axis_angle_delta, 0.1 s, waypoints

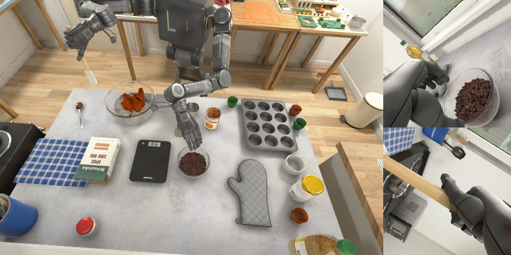R 530 -349 373, 39 -89 -24, 90 42 -10, 0, tips 65 98 76, 23 44 58, 5 45 53, -13 42 47, -28 38 45. L 658 282 139, 22 31 -92, -68 -64 -37, 71, tips 15 -4 125, 21 -88 125, 4 -91 126, -12 -90 122, -28 -93 108. Base. Camera 1067 416 865, -55 -17 -82, -35 94 4

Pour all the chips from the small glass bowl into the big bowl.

right position: 0.0 0.0 0.0; rotation: -0.89 0.46 -0.04 0.1; thumb: 0.0 -0.3 0.4; index: 0.1 0.1 -0.1; middle: 0.0 0.2 0.0; ring: 0.0 0.1 0.0; little: 0.0 0.0 0.0
left position: -0.1 -0.1 -0.8; rotation: 0.31 0.93 -0.19 0.1; gripper: 5.0; thumb: 0.0 -1.2 0.0; index: 0.0 1.2 0.0; middle: 0.0 1.2 0.0; ring: 0.0 1.2 0.0; little: 0.0 1.1 0.1
base: 0.0 0.0 0.0
